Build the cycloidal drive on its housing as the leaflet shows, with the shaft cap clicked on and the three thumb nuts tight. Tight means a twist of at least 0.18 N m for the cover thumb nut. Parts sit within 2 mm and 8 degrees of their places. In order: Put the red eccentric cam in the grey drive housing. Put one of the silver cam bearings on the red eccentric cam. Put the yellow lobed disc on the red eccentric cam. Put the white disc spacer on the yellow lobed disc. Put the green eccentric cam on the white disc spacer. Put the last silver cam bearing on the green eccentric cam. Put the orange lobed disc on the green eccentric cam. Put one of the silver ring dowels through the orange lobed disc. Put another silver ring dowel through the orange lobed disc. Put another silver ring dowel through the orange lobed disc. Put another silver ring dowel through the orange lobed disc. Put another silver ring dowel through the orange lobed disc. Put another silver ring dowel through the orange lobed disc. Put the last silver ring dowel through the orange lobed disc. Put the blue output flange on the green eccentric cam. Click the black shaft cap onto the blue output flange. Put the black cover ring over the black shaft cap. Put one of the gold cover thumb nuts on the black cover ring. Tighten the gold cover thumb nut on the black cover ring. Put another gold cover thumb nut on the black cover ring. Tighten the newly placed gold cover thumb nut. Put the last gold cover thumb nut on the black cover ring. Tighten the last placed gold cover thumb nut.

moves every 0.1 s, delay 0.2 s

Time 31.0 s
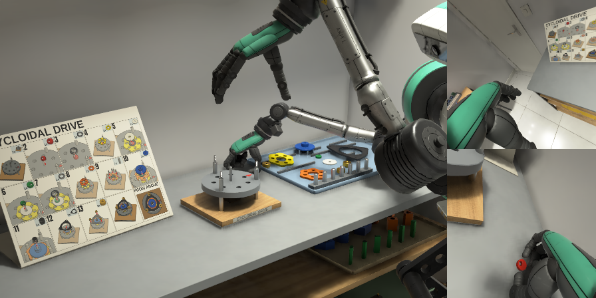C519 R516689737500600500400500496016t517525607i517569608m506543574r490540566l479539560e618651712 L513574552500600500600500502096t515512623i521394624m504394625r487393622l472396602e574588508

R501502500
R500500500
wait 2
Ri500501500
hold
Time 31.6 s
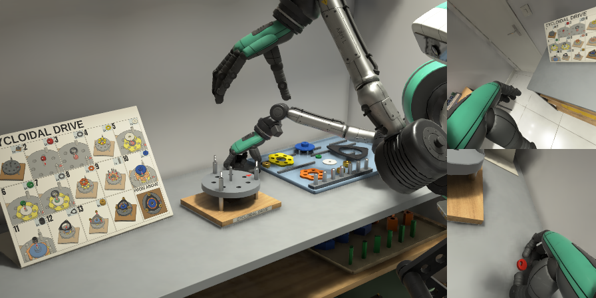C519 R516689737500600500400500496016t517525607i517569608m506543574r490540566l479539560e618651712 L513574552500600500600500502096t515512623i521394624m504394625r487393622l472396602e574588508

hold
R500498501t500505500i500495500
R499497501
hold
Ri501495500
Ri501495500
Rt501501500i501495500
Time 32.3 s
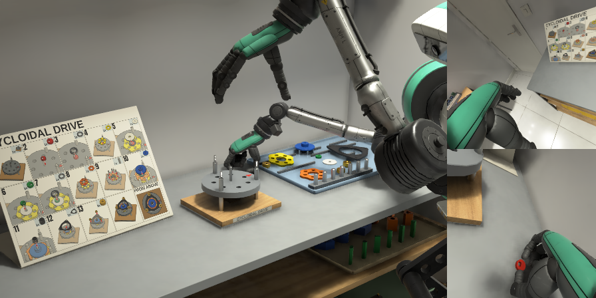C519 R515688737500600500400500496009t517529607i518565608m506543574r490540566l479539560e617651713 L513574552500600500600500502096t515512623i521394624m504394625r487393622l472396602e574588508

Rt500503500i500495500
Rt500500499i500499499
Rt500503498i500497498m500500498r500501498l500501498
Rm500500497r500500497l500500497
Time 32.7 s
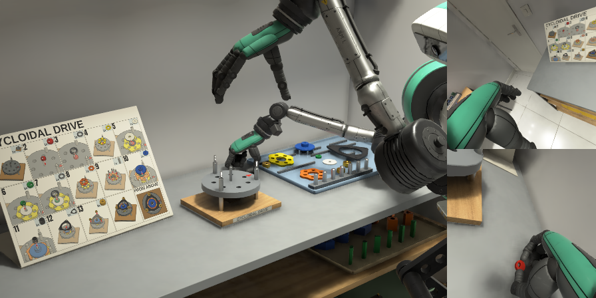C519 R515688737500600500400499496007t517530607i518560609m506543574r490540566l479539560e617651713 L513574552500600500600500502096t515512623i521394624m504394625r487393622l472396602e574588508

Rt501504498i501496498m500500497 L500499500
R500495500t500504498i501494498m500500497r500500497l501500497e500495501 L501494500e499499503
R500487500m500500497r500500497e501487501 L502486500e498494507
R500478501m500500497l501501498e501479500 L503479501500500501500e499488509
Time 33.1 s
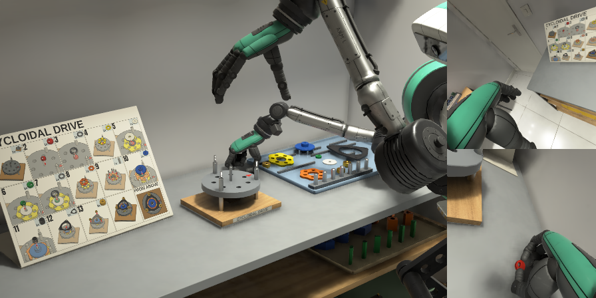C519 R515688737500600500400500496006t518531606i518561608m506543571r491540563l479539557e617651713 L513574552500600500600500502096t515512623i521394624m504394625r487393622l472396602e574588508

R501474501m500500497r499500497l500500498e500475500 L503474501e501482509
R501473500e501475500 L502474500e502479509
R500477499m500500497r500501497l500500498e501477499 L500478500e502480507
R500480500e501478499 L499481500e503482505
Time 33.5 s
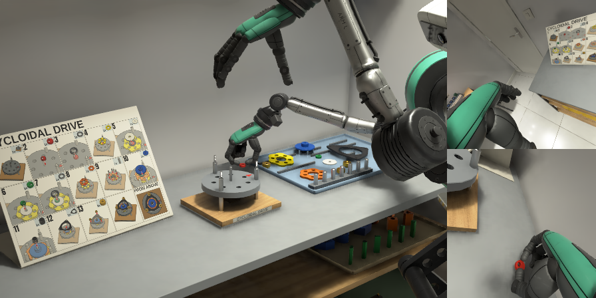C519 R515679737499600500400499496006t518531607i518561609m506543567r490540560l479540554e617641713 L514564553499600500600501502096t515512623i521394624m504394625r487393622l472396602e574580512

R500483500e501479498 L499482500e503483504
R500481500m500501498r499501498l500501499e501478498 L499481500e503482504
R500480500e500477499 L500480500e503481505
R500481500e500478499 L500481500e502482504
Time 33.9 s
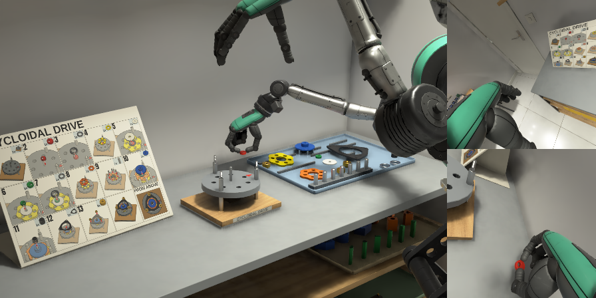C519 R515670737500600500400500496006t518531607i518561609m506543565r491541558l479540553e617631713 L514555552499600500600501502096t515512623i521394624m504394625r487393622l472396602e575572514

R500482500m500501499r500502499l500501499e500479498 L499483499e502484504
R500483500e500479498 L498483500e502483504
R500486500e500479498 L498486500e502485503
R501493500e500485498 L499492500e502490501
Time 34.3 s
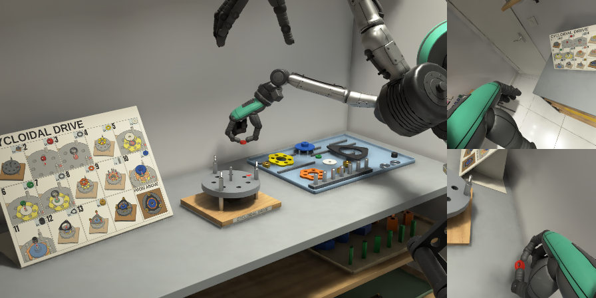C519 R515662737499600500400499496006t518531607i518561609m506545563r490542556l478541551e617622712 L513547552499600500600501502096t515512623i521394624m504394625r487393622l472396602e576564516

L500498500500500499500
hold
hold
hold
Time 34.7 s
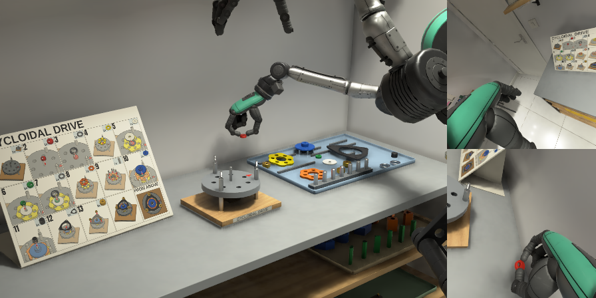C519 R516659737500600500400500496006t518531607i518561609m506545563r490543556l478542551e617618711 L513545552500600500600500502096t515512623i521394624m504394625r487393622l472396602e576562516

Rt499502499
R500498495i501495497m500500501r500500501l500500501 L501499500
R499497488t499501499i501496498m500499503r500499502l501499502
R497497479500503500500r500499503
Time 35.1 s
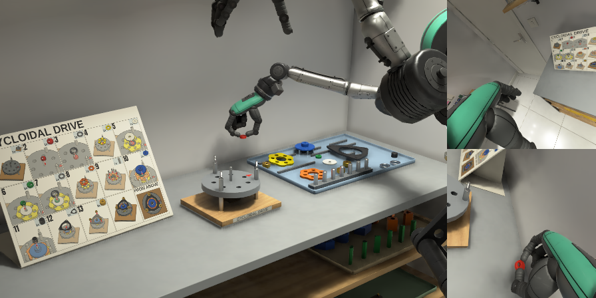C519 R515659737500600500400500496006t517531607i518561608m506545563r490543556l478542551e618618711 L513545552500600500600500502096t515512623i521394624m504394625r487393622l472396602e576562516

R495497471500507500500m500499503l501499502
R495497466500512500500m500500502r500499502
R495496465500516500500
R496497466500518500500i501496498
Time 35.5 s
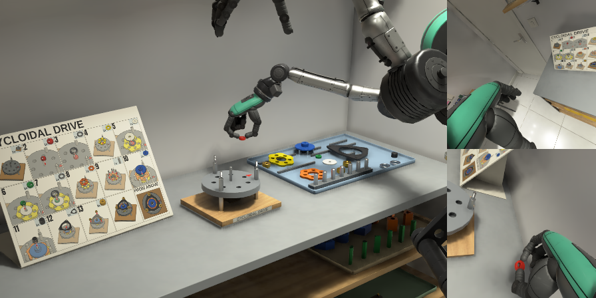C519 R514658727500600500400500503006t517531607i518560608m506544566r490542559l479540553e619622709 L513545553500600500600500502096t515512623i521394624m504394625r487393622l472396602e576562516

R496497465499519499500t500502498i501495497
R495497464499519499500t500503498m500500499r500501499l500501499
R494496464500519500500i501494497m500500498r500501498
R495496464500519500500m500500497l500501498
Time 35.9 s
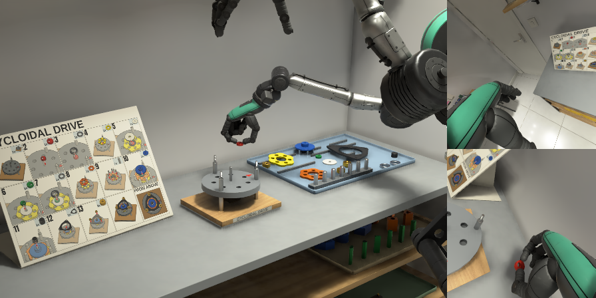C519 R512657712500600500405500530006t517531607i519560608m506544567r490541559l479540554e617627703 L513545552500600500600500502096t515512623i521394624m504394625r487393622l472396602e576562516

R495497464500519500500r499501498
R495497465500519500500m500501498
R495497467500519500500
R495498469500518500500
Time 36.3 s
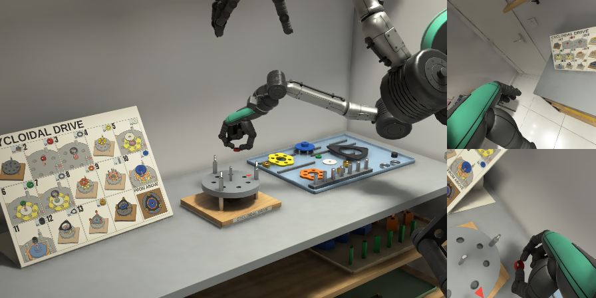C519 R510656697500600500417500555006t517531607i519560608m506544564r490543557l478541552e611631693 L513545552500600500600500502096t515512623i521394624m504394625r487393622l472396602e576562516

R496500470500518500500
R497502474500514500500
R497505480500508499500t500502498i500496498
R498505487500503499500m500499501
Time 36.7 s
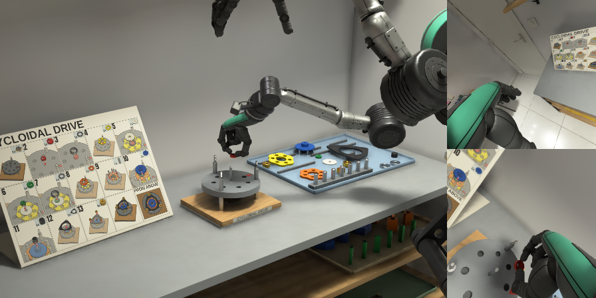C519 R508655684499600500435499576007t517531607i519560608m506545563r489543557l478541552e603633682 L513545552500600500600500502096t515512623i521394624m504394625r487393622l472396602e576562516

R499503494t500501498i500497498m500499503r500499502l501499501
Rl501499502
Rm500500503r500499503
Rl500500502
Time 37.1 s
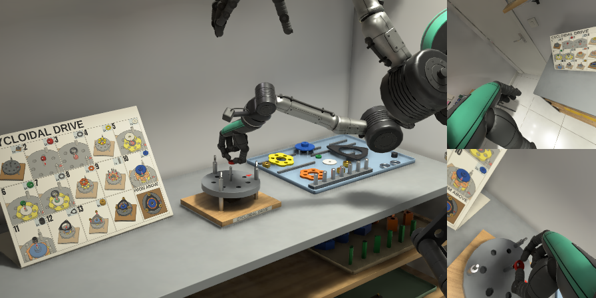C519 R507657679500600501438500579006t517531607i518560608m506544565r490542558l478541552e602633680 L513545552500600500600500502096t515512623i521394624m504394625r487393622l472396602e576562516

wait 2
R501500500
R501501499
R500502498
R500503498500501501500
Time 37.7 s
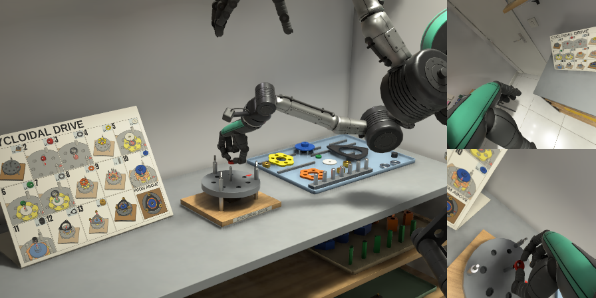C519 R507657679501600500438500578006t517531606i518561608m506544567r490542560l478541555e602633680 L513545552500600500600500502096t515512623i521394624m504394625r487393622l472396602e576562516

R500502498
R500502499500500500500
R500501500
R500501501
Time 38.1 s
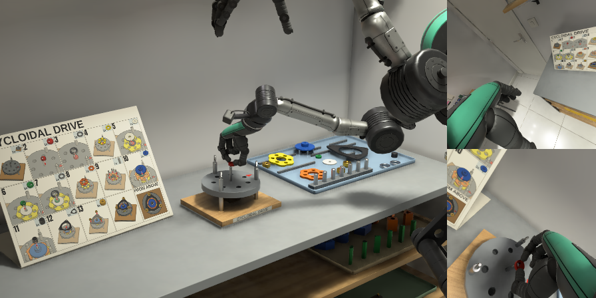C519 R507658678500600500439499579006t517531606i518561608m506544567r490542560l478541555e602633679 L513545552500600500600500502096t515512623i521394624m504394625r487393622l472396602e576562516

R500501501
hold
R500501500
R501501500
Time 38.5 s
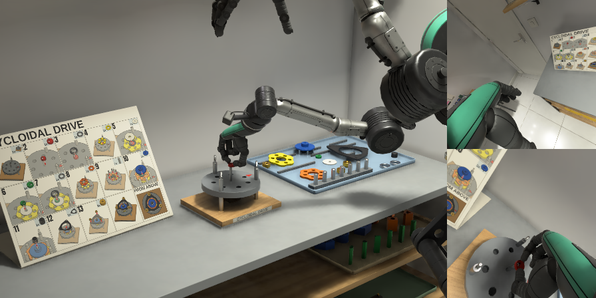C519 R507659679500600500438500579006t517531606i518561608m506544567r490542560l478541555e602633679 L513545552500600500600500502096t515512623i521394624m504394625r487393622l472396602e576562516

hold
R501500501
hold
R500500502
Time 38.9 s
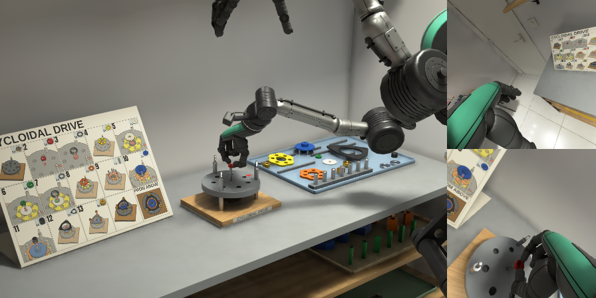C519 R507659679500600500438500579006t517531606i518561608m506544567r490542560l478541555e603633679 L513545552500600500600500502096t515512623i521394624m504394625r487393622l472396602e576562516

R499500501
hold
R499501500m500500501
R500502500
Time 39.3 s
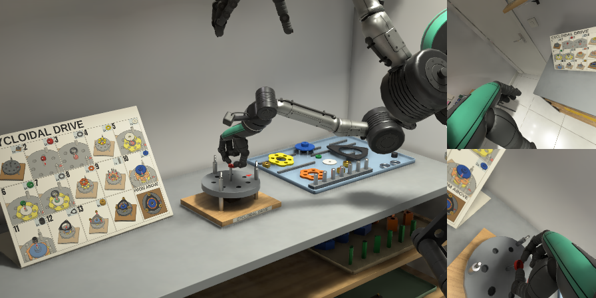C519 R507659679500600500438500579006t517531606i518560608m506544567r490542560l478541555e603633680 L513545552500600500600500502096t515512623i521394624m504394625r487393622l472396602e576562516

R500504500
R500505500
R500505500
R500505500
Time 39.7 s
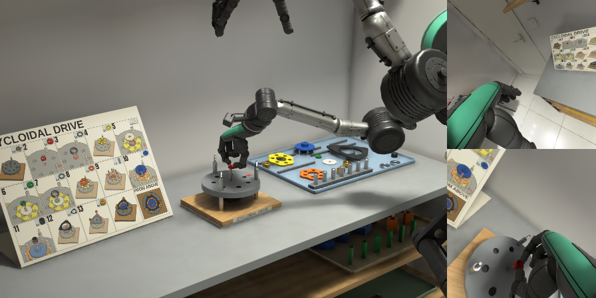C519 R507660679500600501438500579006t517531606i518560607m506544568r490542560l478541555e603634679 L513545552500600500600500502096t515512623i521394624m504394625r487393622l472396602e576562516

R500505500
R500506500
R500506500
R500505500
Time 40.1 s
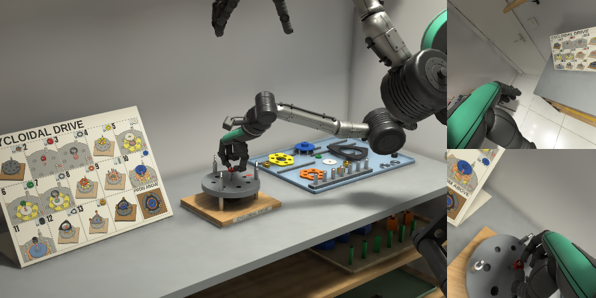C519 R507663679500600500438500579006t517531606i518560607m506544568r490542560l478541555e604634679 L513545552500600500600500502096t515512623i521394624m504394625r487393622l472396602e576562516

R500505500
R500505500
R500505500
R500505500
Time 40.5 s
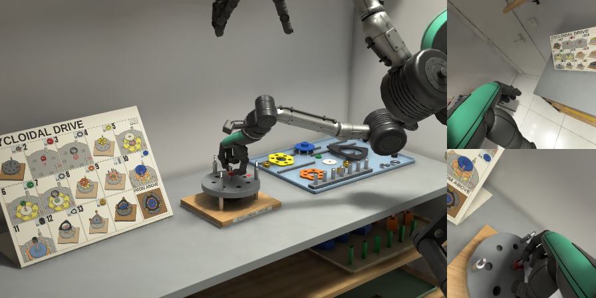C519 R507665679500600500438500579006t517531606i518560607m506544568r490542560l478541555e604634679 L513545552500600500600500502096t515512623i521394624m504394625r487393622l472396602e576562516

R499505499
R499505499
R499504499
R499504499
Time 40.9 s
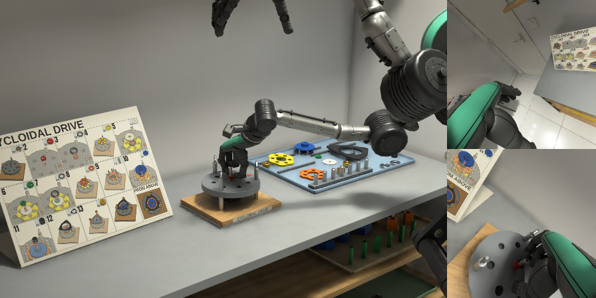C519 R507667679500600501438500579006t517531606i518560607m506544568r490542560l478541555e604635678 L513545552500600500600500502096t515512623i521394624m504394625r487393622l472396602e576562516

hold
hold
Rt500502499i501496499
Rm500500499r500500499l501500499
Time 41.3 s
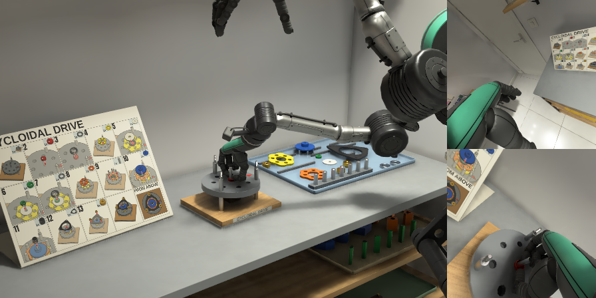C519 R507669679500600501438500579006t517531606i518560607m506544568r490542560l478541555e605635678 L513545553500600500600500502096t515512623i521394624m504394625r487393622l472396602e576562516

Rt500503498i501495498m500500498r500500498
Rt500501499i500498499m500500499r500500499l500500499
Rt500500499i500500499m500500501r500500501l500500501
Rt500499500i500501500
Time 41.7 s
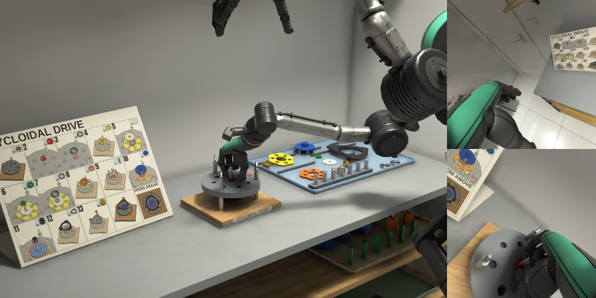C519 R507669679500600501438499579006t516531607i518560608m506544566r490542559l478541554e605635678 L513545552500600500600500502096t515512623i521394624m504394625r487393622l472396602e576562516

Rt500497501i500502500l500500501
Rt500496501i499503500
Rt500493501i499507500m500500502r500500502l500500501
Rt500496500m500499504l501499503
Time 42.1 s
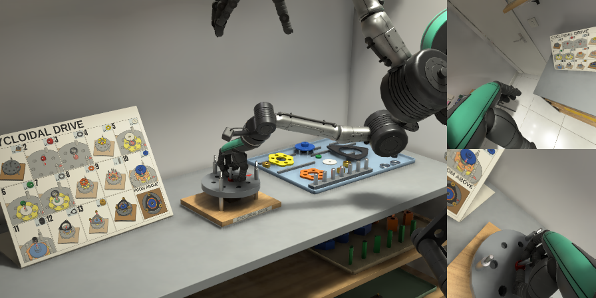C519 R506669678500600500438500579010t516529607i518562608m506544568r490542560l478540555e604635678 L513545552500600500600500502096t515512623i521394624m504394625r487393622l472396602e576562516

Rt501498499m500499505
Ri500502500r500500502l501499503
Rm500500502r500500502
Rm500500501r500500502
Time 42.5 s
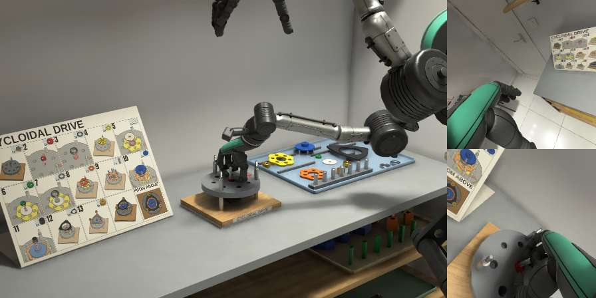C519 R507669678500600500438500579016t517525606i517569608m506543573r490542563l479539558e604635678 L513545552500600500600500502096t515512623i521394624m504394625r487393622l472396602e576562516

Rl500500501
Rr500499501
hold
Rr500499501
R500495500t499494500i499506500r500499501
R500488500t498489502i498511502
R501478502t497486510i498516510
R503470504t499486515i499514517
